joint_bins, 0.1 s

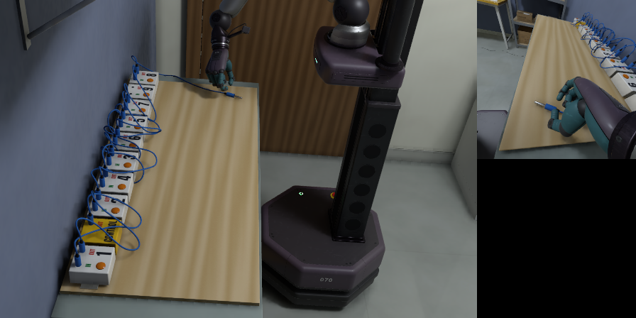R joints 45 65 40 100 4 41 -83, 434 33 41, -36 15 -92, 38 93 0, 10, tips 17 29 107, 17 66 108, 6 43 74, -10 40 66, -21 39 60. Torso joints 793. Base. Camera 449 1804 1111, -3 -79 -61, -100 -2 7

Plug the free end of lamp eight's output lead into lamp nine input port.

127 130 127 127 127 127 127 27 128 128 128 128 128 128 128 128 128 128 128 128 128 128 128 128 128 128 128
